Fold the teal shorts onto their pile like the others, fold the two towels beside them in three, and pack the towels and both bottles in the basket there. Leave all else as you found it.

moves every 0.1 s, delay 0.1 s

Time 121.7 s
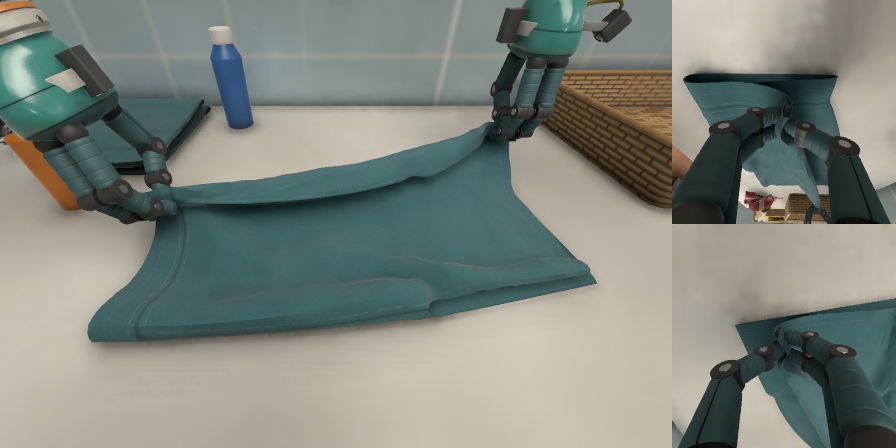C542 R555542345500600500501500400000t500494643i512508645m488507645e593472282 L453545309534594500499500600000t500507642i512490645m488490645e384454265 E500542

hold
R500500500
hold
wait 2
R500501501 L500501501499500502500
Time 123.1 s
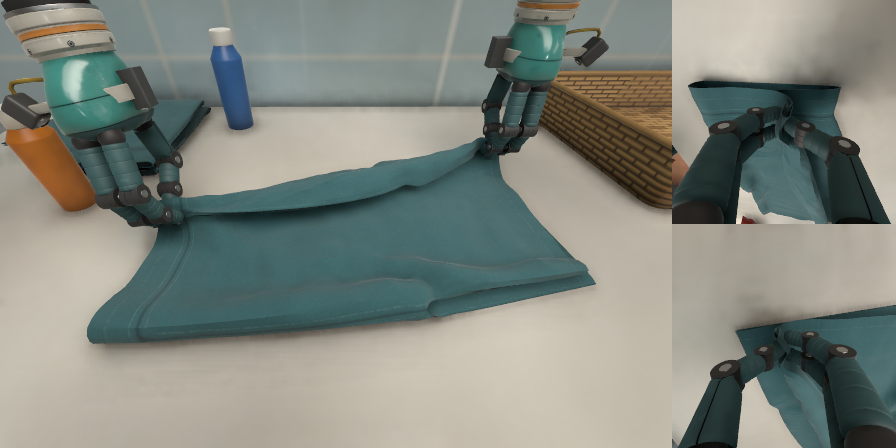C542 R555548346500600500501500400000t500494643i512508645m488507645e590476283 L453550310514598485500516599000t500507642i512490645m488490645e398455276 E500542

R501508502 L501505502493501509500
R501507502 L501504502495501507500
R501504502 L500503502497501506500
hold
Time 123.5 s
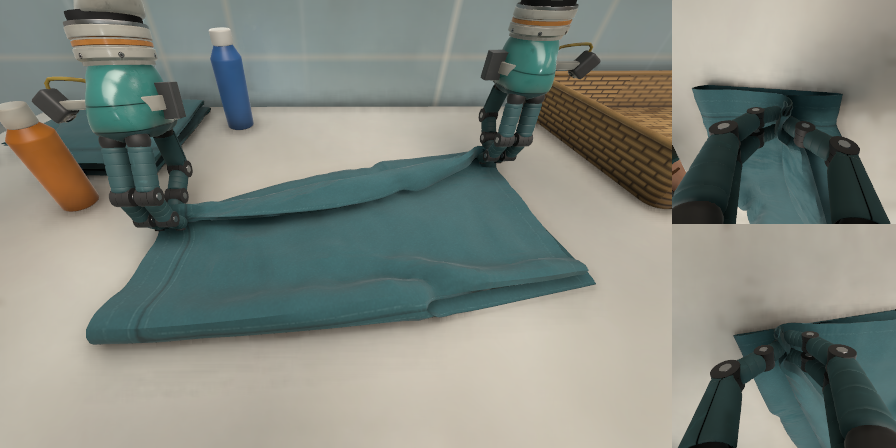C542 R555551347500600500501500400000t500494643i512508645m488507645e589478283 L453552310502597475499525597000t500507642i512490645m488490645e406457281 E500542

L500500500499500501500
hold
hold
hold
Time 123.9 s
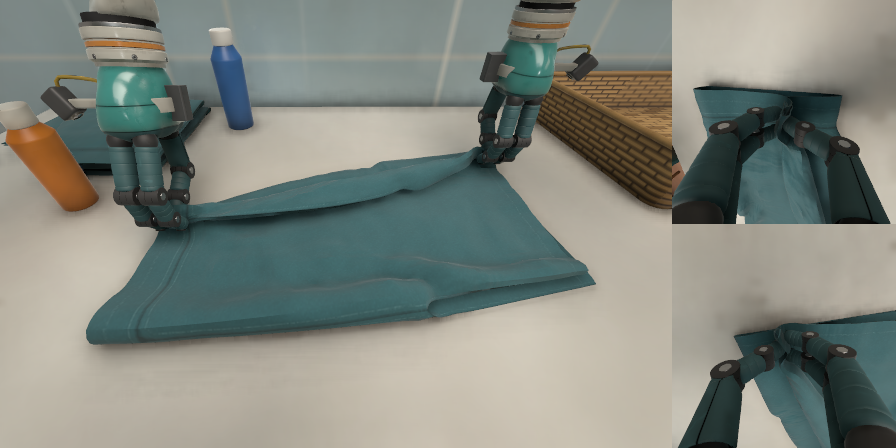C542 R555551347500600500501500400000t500494643i512508645m488507645e589478283 L453552310500597474499526597000t500507642i512490645m488490645e407457281 E500542

R500500500
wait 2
Lt500484492i500515493m500515494
Rt500514493i500488495m500487494 Lt500489495i500511495m500510496
Rt500502499i500498499m500498498 Lt500492497i500509497m500509497
Rt500490502i500508501m500508501 Lt500495498i500506497m500506497
Rt500488503i500509501m500510501 Lt500503501i500499500m500499500
Rt500487503i500509501m500510501 Lt500509503i500494501m500494501
Rt500494502i500505501m500505501 Lt500511503i500493501m500494501
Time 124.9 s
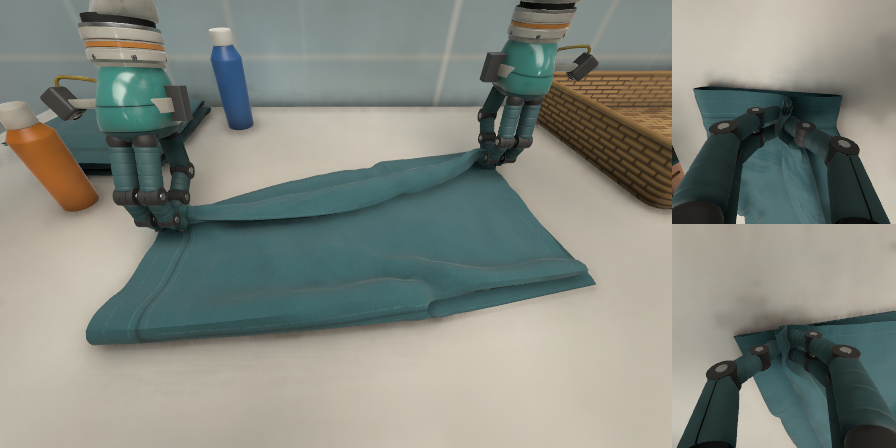C542 R555551347500600500501500400013t500484645i512515646m488515646e589478283 L453552310500597474499526597004t500509643i512489646m488489646e407457281 E500542

Rt500499500i500501500m500501500 Lt500510502i500494501m500494501
L500500500t500504500i500497500m500497500
Rm500499500 Lm500499500
Rt500497500i500503500m500503500 Lt500503500i500497500m500496500
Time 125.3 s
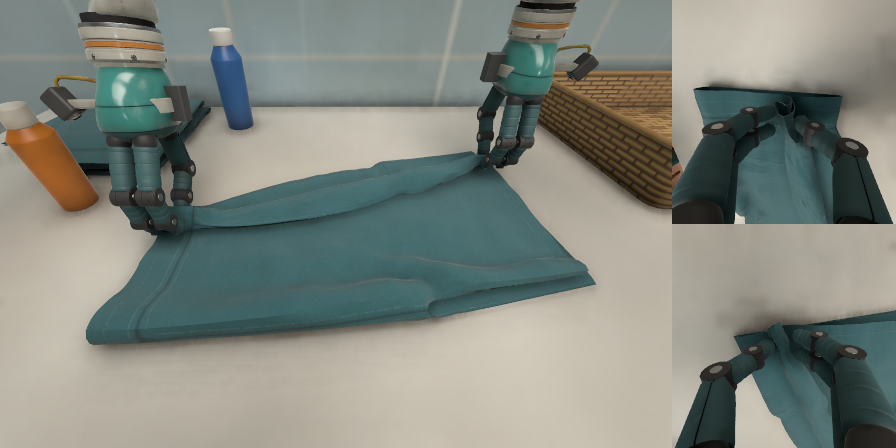C542 R555551347500600500501500400019t500481646i512517646m488518647e589478283 L453552310500597474499526597019t500519645i512483647m488483646e407457281 E500542

Rt500496500i500504500m500504500 Lt500504500i500496500
Ri500504500 Lm500496500
hold
Rt500497500i500503500m500503500 Lt500503500i500496500m500496500
Rt500495500i500505500m500505500 Lt500505500i500495500m500495500
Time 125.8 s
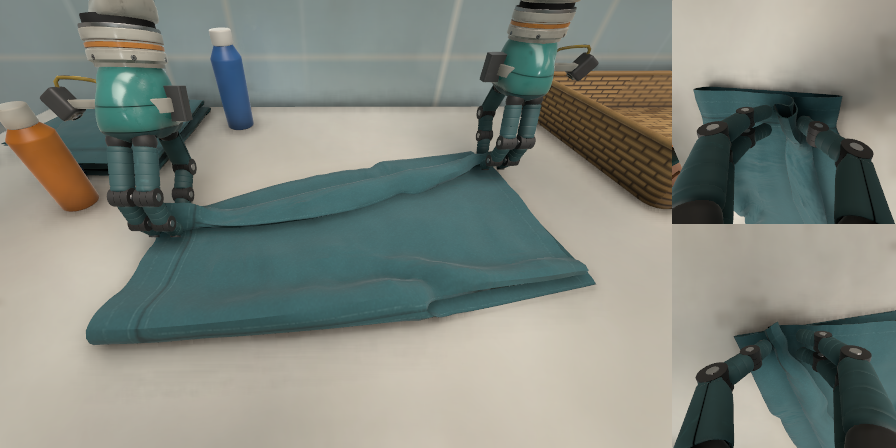C542 R555551347500600500501500400028t500477646i512522646m488522647e589478283 L453552310500597474499526597028t500523645i512478647m488478646e407457281 E500542

hold
hold
Rt500497500i500503500m500503500 Lt500503500i500496500m500497500
Rt500495500i500505500m500505500 Lt500505500i500495500m500495500
Ri500505500 Li500495500
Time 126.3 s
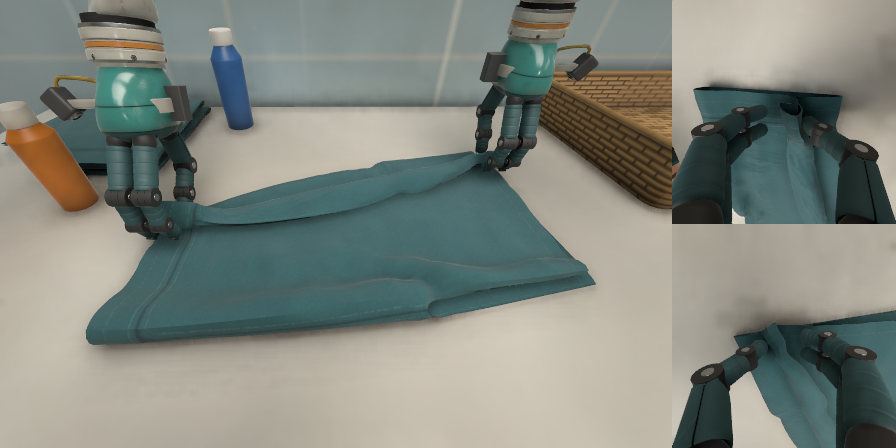C542 R555551347500600500501500400038t500472646i512527647m488527647e589478283 L453552310500597474499526597039t500529645i512473647m488473647e407457281 E500542

hold
hold
hold
Rt500497500i500503500m500503500 Lt500503500i500497500m500496500
Rt500495500i500504500m500505500 Lt500504500i500496500m500495500
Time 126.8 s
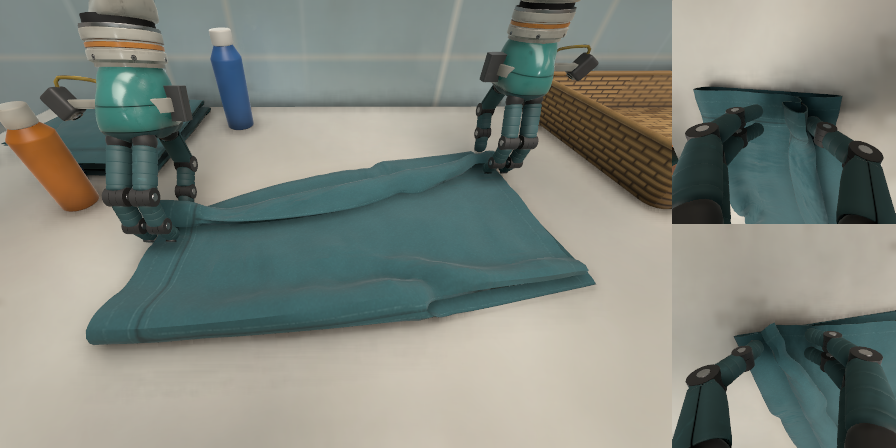C542 R555551347500600500501500400046t500468646i512531647m488531647e589478283 L453552310500597474499526597047t500533645i512468647m488469647e407457281 E500542

Ri500504500 Li500496500
hold
Rt500497500i500503500m500503500 Lt500503500i500497500m500497500
Rt500495500i500505500m500505500 Lt500505500i500495500m500495500
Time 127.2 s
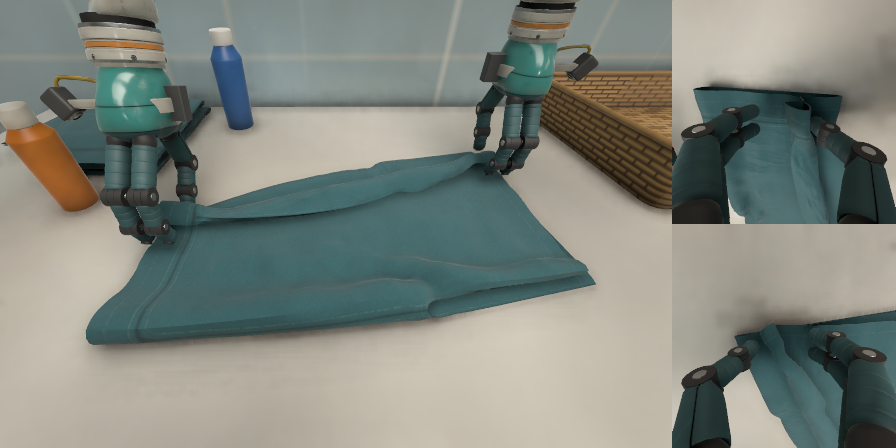C542 R555551347500600500501500400054t500464646i512535647m488535647e589478283 L453552310500597474499526597054t500536645i512465647m488465647e407457281 E500542

Ri500505500 Lt500505500
hold
hold
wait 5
R500501500501499500500 L500502500502500500500
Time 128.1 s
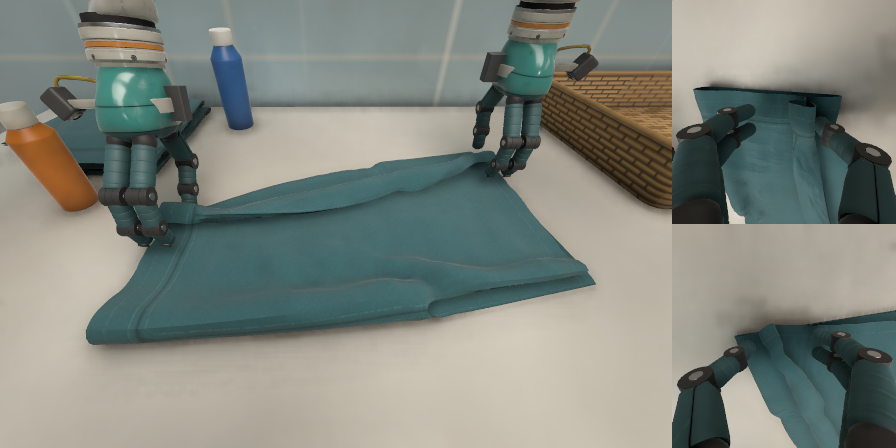C542 R555551347500600500501500400063t500459646i512540647m488539647e589478283 L453552310500597474499526597064t500541645i512461647m488460647e407457281 E500542

R499502501503499500500 L500503500505500500500
R499502502504500500500 L501504501508500500500
R498502504505500500500e505497499 L501504503510500500500
R498502505506500500500 L501504504511500500500
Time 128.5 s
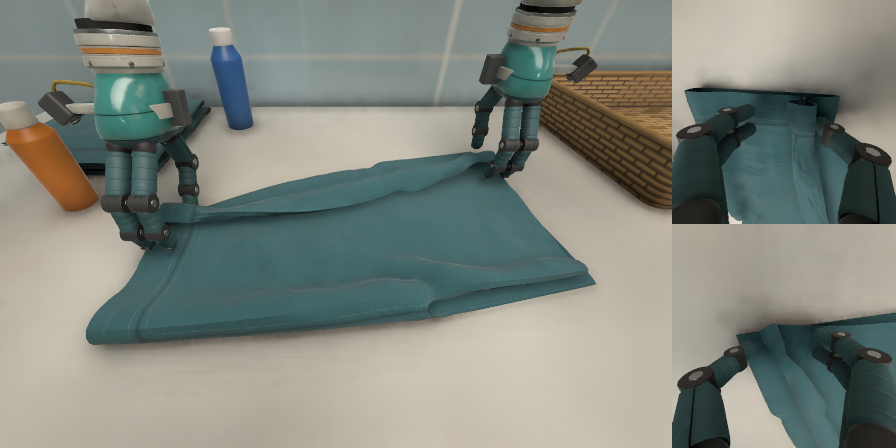C542 R555552348500600504502504400063t500459646i512540647m488539647e590478282 L453554311500598481499519598064t500541645i512461647m488460647e405456280 E500542

R498502506506500501500 L501504505511500500500
R498500507506500501500 L502502506510500500500
R497500507506500500500 L502501506509500500500
R497500509506500500500 L502500508507500500500
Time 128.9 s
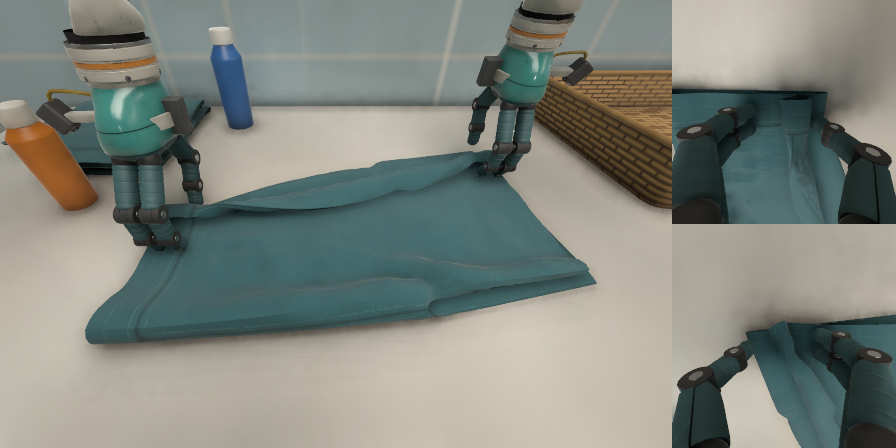C542 R554552351500599514502514401063t500459646i512540647m488540647e592477282 L454555314500600498499502600064t500541645i512461647m488460647e404453280 E500542

R497499512505499500500 L502499510505500500500
R497498514505500500500 L502498513505500500500
R496497515506500500500 L502498515505500500500
R496497515507500500500 L502498515505500500500
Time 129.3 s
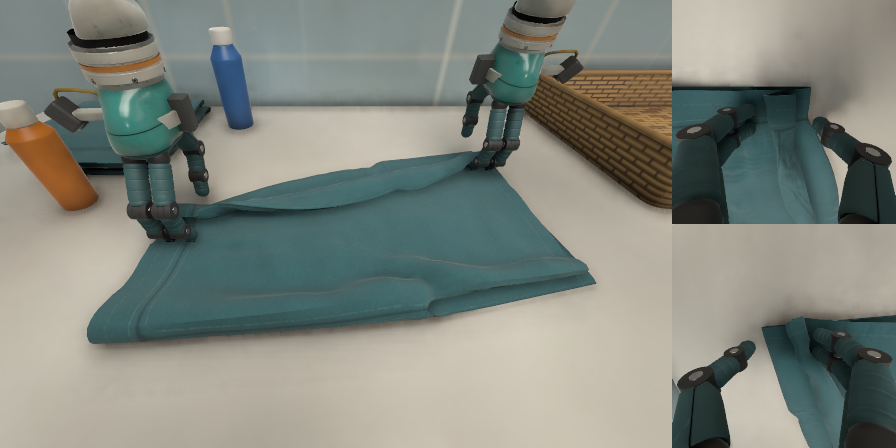C542 R553552356500598521502521402063t500459646i512540647m488540647e591478282 L454554318500600506499494600064t500541645i512460647m488460647e404453280 E500542

R496497516506500500500 L503497515505500500500
R496498515506500500500 L503497515505500500500
R495498514506500500500 L503498515504500500500
R496498513505500500500 L503499514503500500500e507499503
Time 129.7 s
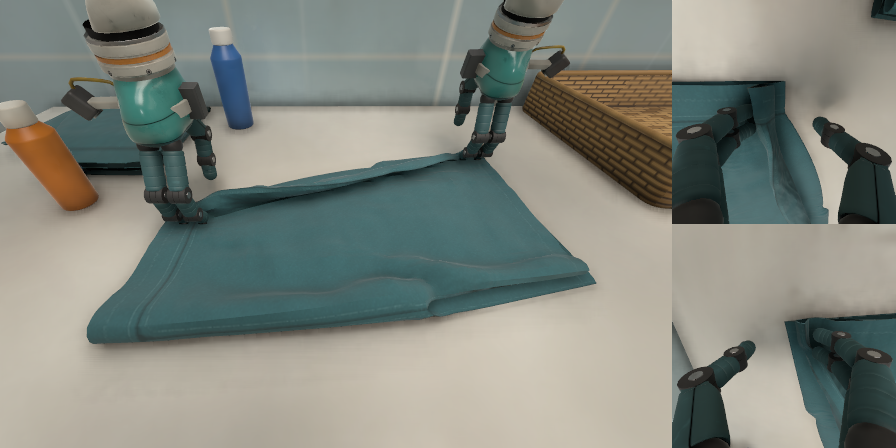C542 R551551363499596530502530404064t500459646i512540647m488540647e588478283 L455553325500599513498487599064t500541645i512460647m488460647e406453281 E500542

R495498513505500500500 L504499514503500500500
R495498512505500500500 L504498514504500500500
R496498512505500500500 L504498514504500500500
R497498510504500500500 L503499512503500500500
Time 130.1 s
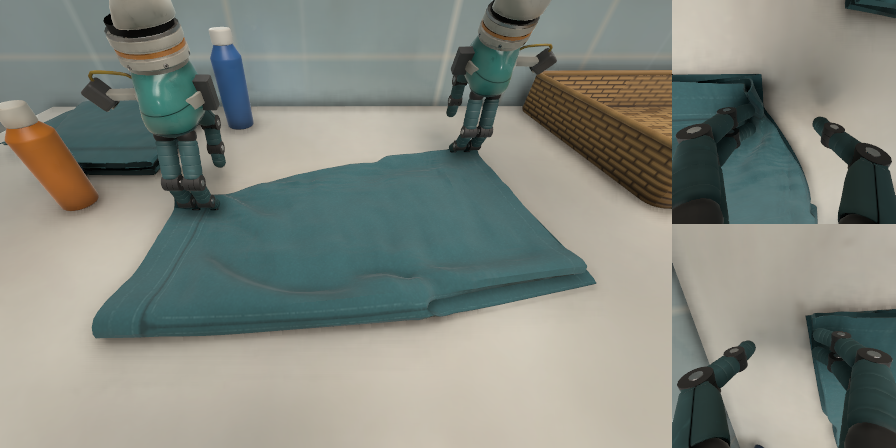C542 R549550368499593537501537407064t500459646i512540647m488540647e585479284 L457553331500598518498482598064t500541645i512460647m488460647e409453282 E500542

R497499507503500500500 L503500508
L502500504
hold
hold
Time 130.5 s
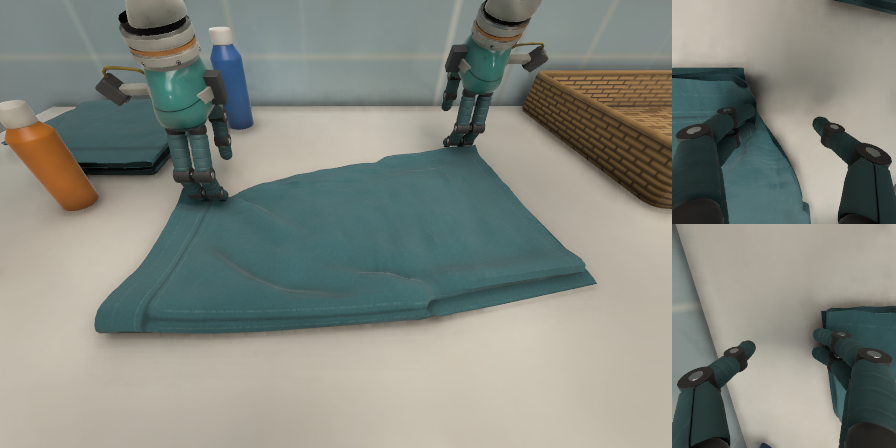C542 R548549372499591541501541409064t500459646i512540647m488540647e584479285 L458552335500598520498480598064t500541645i512460647m488460647e411454283 E500542

hold
R500501500
R500496498499501500500 L500496500500502500500
R500488495498504502500 L501487500500505501500
R501479491497508504500 L502478501499509501500
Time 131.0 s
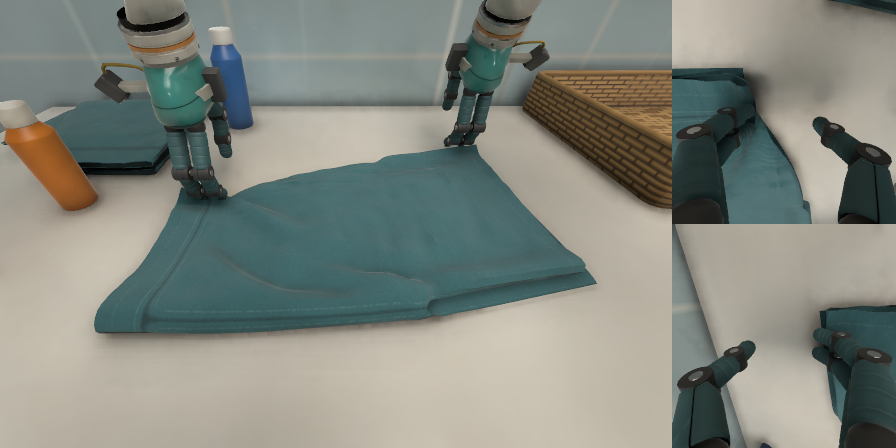C542 R548548371500592540500540408064t500459646i512540647m488540647e584479285 L458551335500598520501480598064t500541645i512460647m488460647e410453283 E500542

R502475486495512505500 L503474501497513502500
R503477482495515505500t500501500i500499500m500499500 L504475502497515503500t500499500i500501500m500501500
R502484480496516504500e512487496 L504481503498516502500
R503490479496516503500t500503500i500498500m500498500e511489496 L504488503498516501500t500497500i500502500m500502500
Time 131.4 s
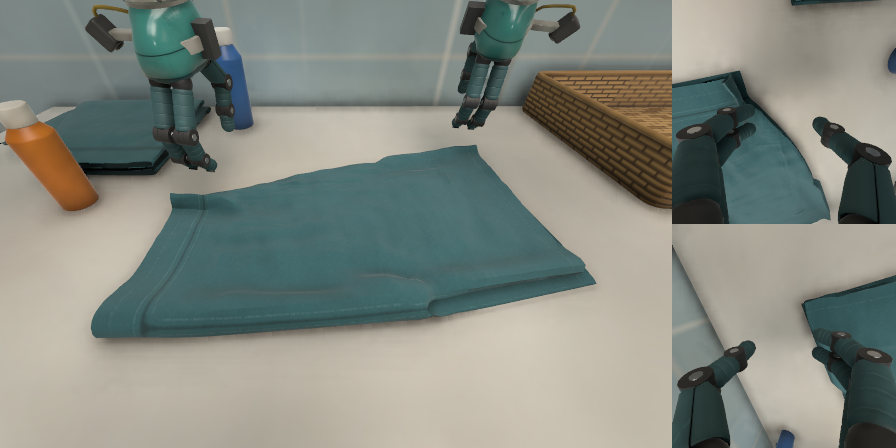C542 R549538364500594534480533408063t500459646i512540647m488540647e589474284 L459541336500598518521483596063t500541645i512460647m488460647e410448282 E500542

R503491479496516503500t500506500i500495500m500495500 L505490502498516501500t500494500i500505500m500505500
R503493479496516503500t500502500i500498500m500498500 L505491502497516502500t500498500i500502500m500502500
R503492479496516503500 L505490503498516502500t500494500i500505500m500505500
R503492478496516503500t500499500i500499500m500499500 L505490503498516501500t500501500i500501500m500501500
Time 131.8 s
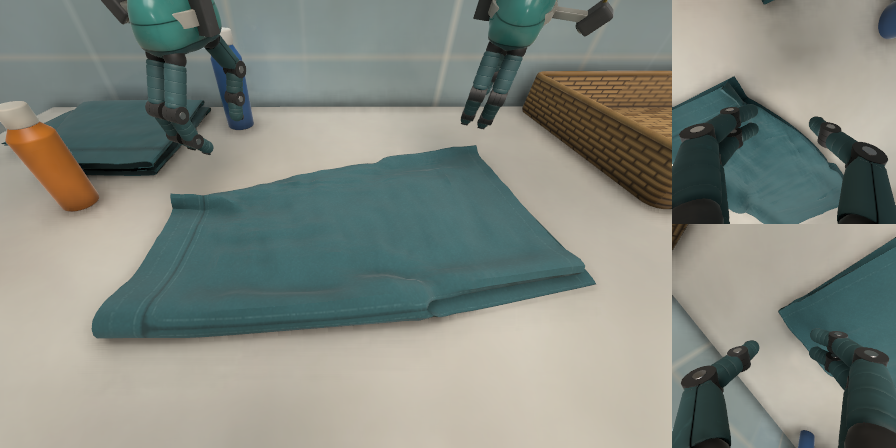C542 R550535355504596528457527414056t500463646i512537647m488536647e594470282 L461536337502599514544487589057t500537645i512463647m488463647e411448282 E500542

R503494477496515503500 L505491503498516501500t500501500
R504494476496516503500t500503500i500498500m500498500 L506492503498516501500t500501500
R504494476496516503500t500506499i500496499m500496499 L506493504498516501500
R504495475496516503500t500502500i500499500m500498500 L506494504498516502500t500498500i500502500m500502500
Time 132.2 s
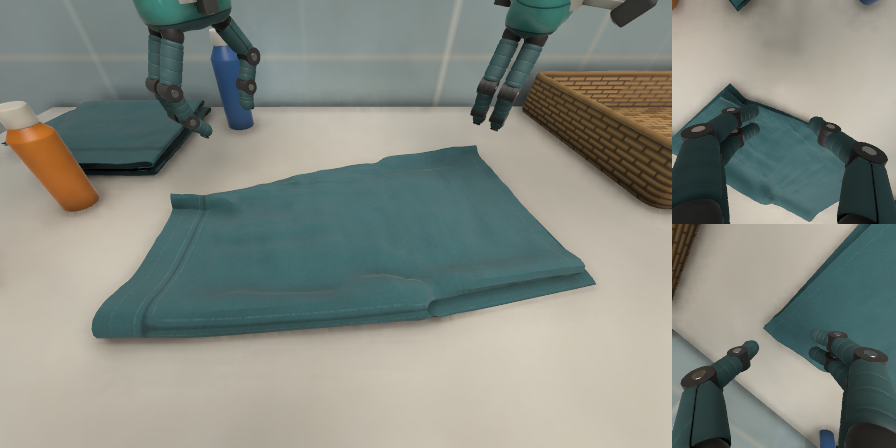C542 R552532344506598521436520426055t500464646i512536647m488535647e599468279 L464532338504599510564490576055t500537645i512465647m488465647e412448282 E500542

R505496474496516503500i500499500 L506494503498516502500t500494499i500505499m500505499
R505496474496516504500t500499500i500499500 L506494503498516501500t500498500i500502500m500502500e509498503
R505496474496516504500i500499500 L507495504498516501500t500495499i500504499m500504499
R505497473495516503500t500502500i500499500m500498500 L507496504498516501500t500501500i500500501m500500501
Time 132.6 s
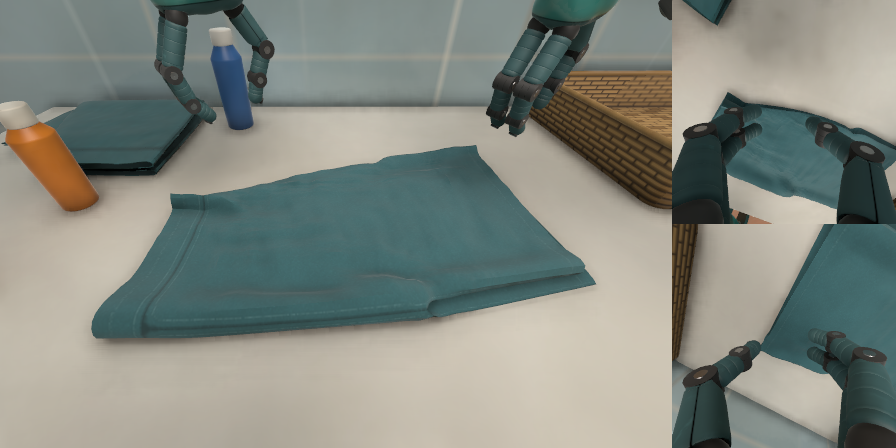C542 R554529331505599513418512445051t500465645i512534646m488534647e607467274 L467530340503600506583494556048t500533645i512468646m488468646e417448284 E500542

R505497472496516503500t500506499i500497500m500496499e513494490 L507497504498516501500
R505497471496516503500t500502500i500499500m500498500 L506497505498516502500t500501501i500500501m500500501
R505498470496516503500t500505499i500495499m500495499 L507497505499516502500i500501500
R506499470496516503500t500500501i500499500m500499500 L508498504499516501500t500499500i500502499m500502499
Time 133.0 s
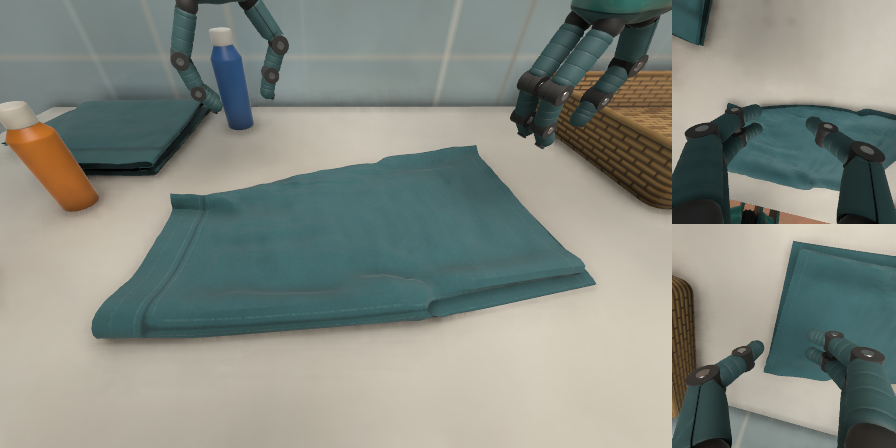C542 R557528318504600506406506466045t500469645i512532646m488531646e613465269 L469528342502600503594497534048t500533645i512468647m488468647e422450286 E500542

R506500469496516503500t500504500i500497500m500497500 L508498505498516501500t500495499i500505499m500505499
R506500472496514503500t500499501i500500501m500500501 L507499504498514501500t500498500i500502500m500502500
R505500478497510502500 L506499503499511501500t500496500i500504500m500503500
R503499486498506501500m500501500 L504499502500507501500t500501500i500499500m500499500
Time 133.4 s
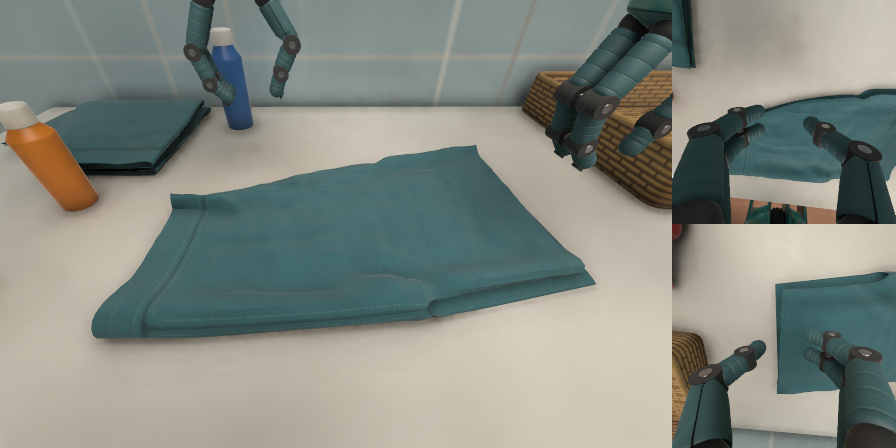C542 R559528307501600501401501484042t500471645i512530646m488529647e618465264 L472528343501600500599499516042t500530645i512471646m488471646e426451287 E500542

R501500494499503501500 Lt500501500m500499500
Rt500499500
hold
hold
R499500500
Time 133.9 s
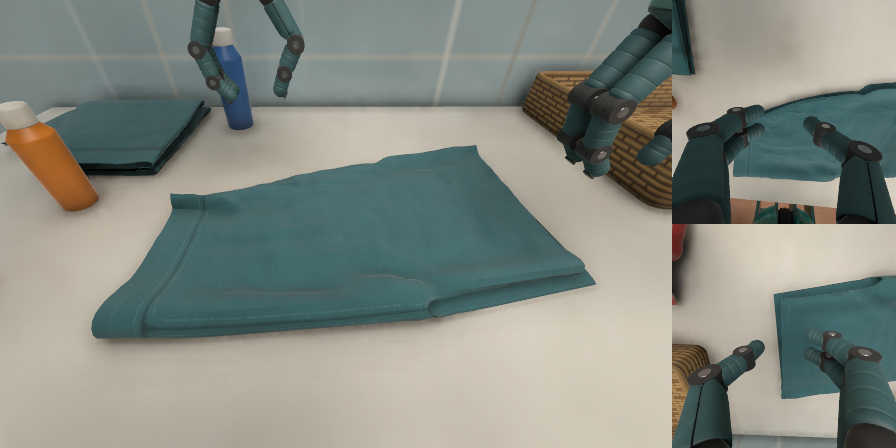C542 R560528305500600500401500488044t500469646i512530647m488530646e620464262 L473528343500600500599500511043t500531645i512470646m488471646e427451287 E500542

hold
R498500500 B500498500
R497500500 B500497500
R497500500 B500497500
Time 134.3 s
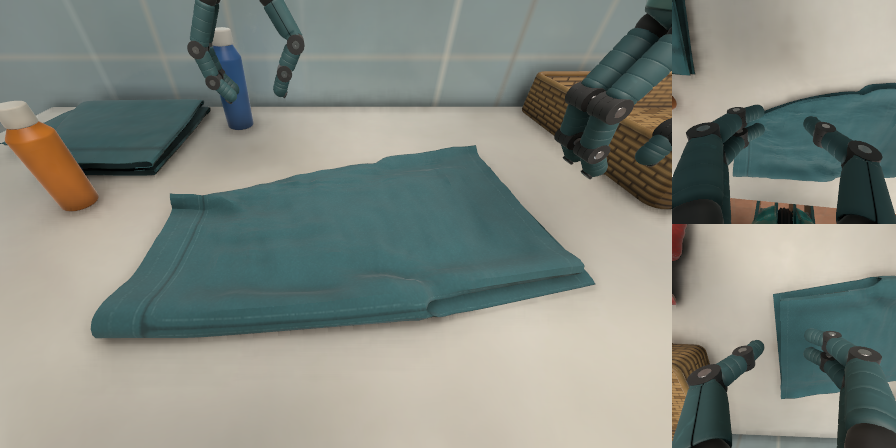C542 R559528305500600500401500488044t500469646i512530647m488530646e620465263 L473528344501600500599499512043t500531645i512470646m488470646e427451287 E500542

R496500500 B500496500
R495500500 B500495500
R495500500 B500494500
R494500500 B500494500
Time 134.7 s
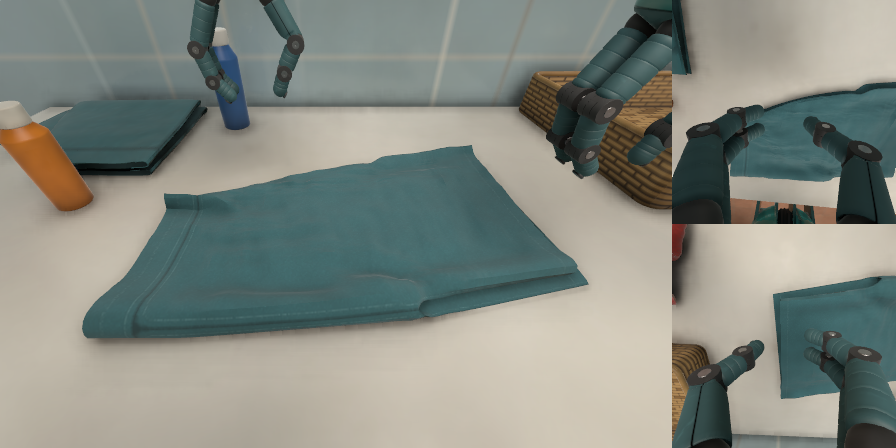C542 R557528305500600500401500488044t500469646i512530647m488530646e619465263 L473528344501600500599499512043t500531645i512470646m488470646e427451287 E500542

R492500500 B500493500
R491501500 B500492500
R491500500 B500491500
R492500500 B500491500
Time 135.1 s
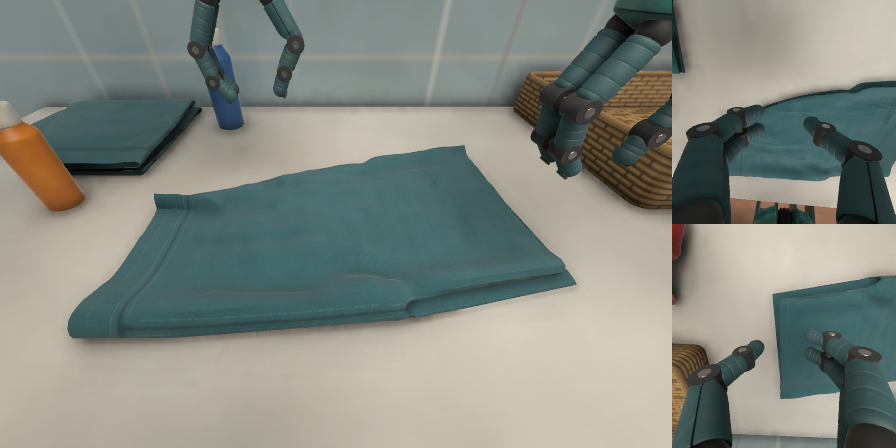C542 R554528305500600500401500488044t500469646i512530647m488530646e617466265 L473528343501600500599499512043t500531645i512470646m488470646e427451287 E500542

R490500500 B500490500
R488500500 B500489500
R488500501 B500489500
R488500500 B500488500
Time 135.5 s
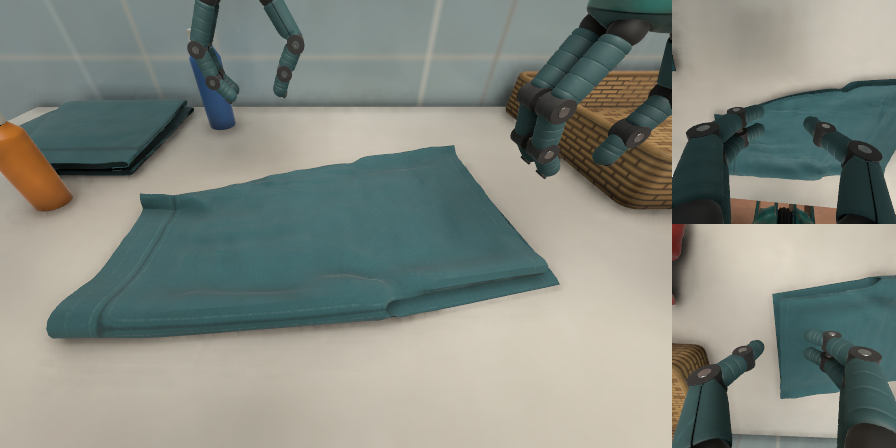C542 R549528305500600500401500488044t500469646i512530647m488530646e614467268 L473528343501600500599499512043t500531645i512470646m488470646e427451287 E500542

R488500500 B500488500
R487500500 B500487500
R486500500e490499509 B500486500
R485500500 B500486500
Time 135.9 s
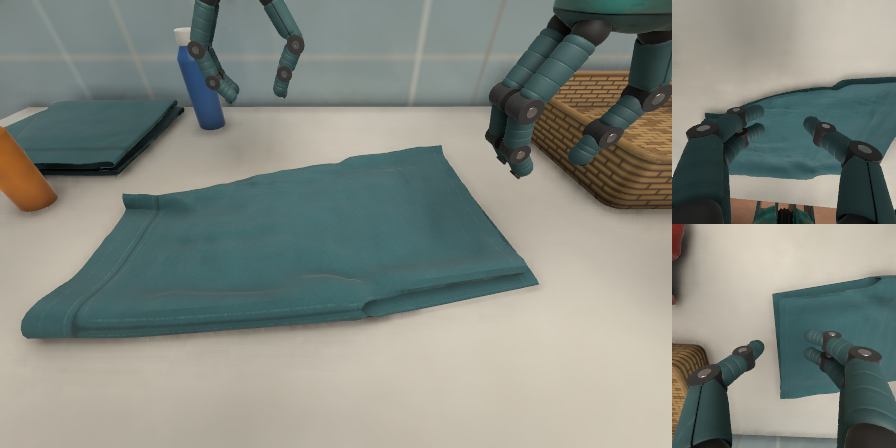C542 R543528305500600500401500488044t500469646i512530647m488530646e610467272 L473528343501600500599499512043t500531645i512470646m488470646e427451287 E500542

R485500500 B500486500
R485500500 B500485500
R484500500 B500485500
R484500500 L500501500 B500484500
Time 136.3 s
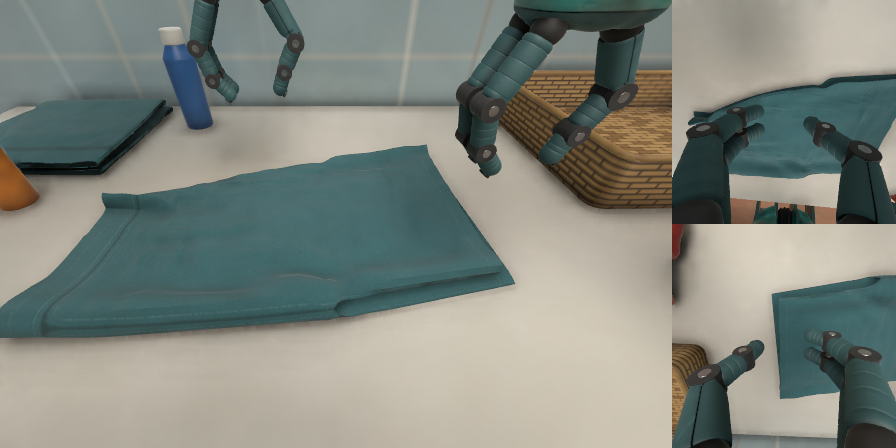C542 R536528305500600500401500488044t500469646i512530647m488530646e605468276 L473527344500600500599500512043t500531645i512470646m488470646e427451287 E500542

R484500500 B500484500
R484500500 B500484500
R483500500 B500483500
R482500500 B500483500
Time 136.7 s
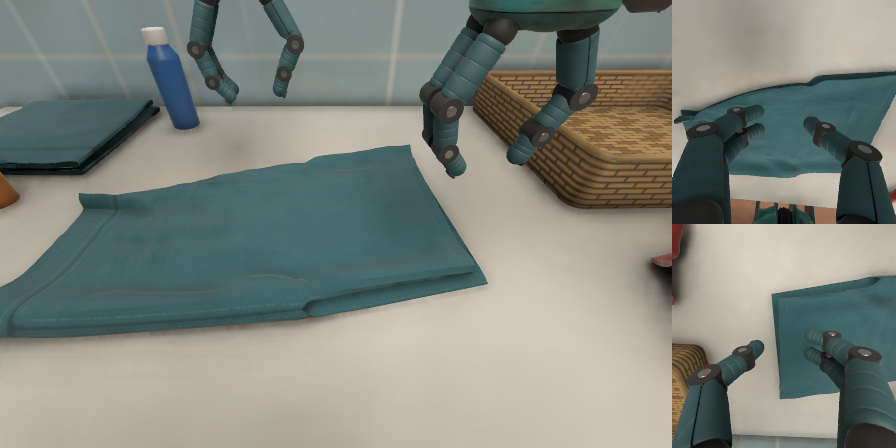C542 R530528304500600500401500488044t500469646i512530647m488530646e599469279 L473528344500600500599500512043t500531645i512470646m488470646e426451287 E500542

R482500500 B500483500
R482500500 B500483500
R482500500 B500483500
R483500500 B500483500
